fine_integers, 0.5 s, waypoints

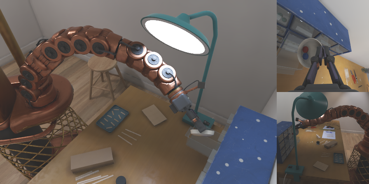R 735 -477 314, 42 -79 -45, -44 -61 66, 4. Camera 462 -867 928, 10 70 -71, 99 -17 -3
73467,-47674,31445,21059,-2628,7573,362

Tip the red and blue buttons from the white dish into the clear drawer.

74914,-45603,31336,18398,-55,7069,28
